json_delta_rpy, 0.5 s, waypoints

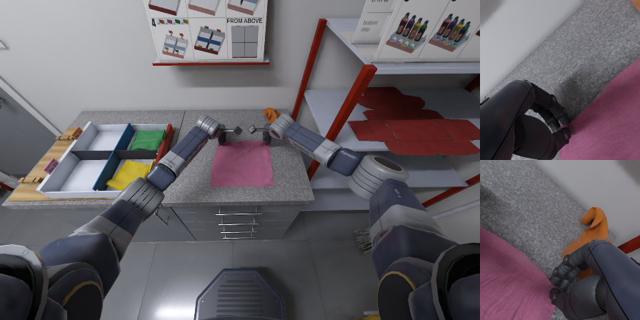R 691 -128 24, 3 0 -100, 100 2 3, 0, tips 16 42 122, 24 56 125, 7 57 124, -11 43 56, -22 42 51. L 689 86 24, 3 0 -100, -100 7 -3, 0, tips 17 -42 122, 23 -56 125, 6 -53 123, -10 -43 56, -22 -42 51. Base. Head 0 52. Camera 112 0 635, 61 0 -79, 0 -100 0

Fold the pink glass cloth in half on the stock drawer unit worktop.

{"right": {"position": {"x": -13.2, "y": 0.2, "z": 29.2}, "rotation": {"roll": 0.0, "pitch": -3.3, "yaw": 0.7}, "thumb": {"thumb_x": 1.7, "thumb_y": 12.3, "thumb_z": -5.0}, "index": {"index_x": -1.5, "index_y": -7.5, "index_z": -2.9}, "middle": {"middle_x": -0.5, "middle_y": -7.4, "middle_z": -3.9}, "ring": {"ring_x": -0.2, "ring_y": 0.2, "ring_z": -0.3}, "little": {"little_x": 0.4, "little_y": 0.0, "little_z": 0.0}}, "left": {"position": {"x": -14.5, "y": 2.2, "z": 28.4}, "rotation": {"roll": 0.1, "pitch": -3.5, "yaw": -1.1}, "thumb": {"thumb_x": 0.8, "thumb_y": -13.8, "thumb_z": -5.9}, "index": {"index_x": -1.4, "index_y": 7.3, "index_z": -2.4}, "middle": {"middle_x": -0.2, "middle_y": 5.3, "middle_z": -2.7}, "ring": {"ring_x": -0.4, "ring_y": -0.4, "ring_z": 0.3}, "little": {"little_x": 0.4, "little_y": 0.0, "little_z": 0.0}}, "base": {"forward": -0.1, "left": -0.1, "turn_left": 0.0}}
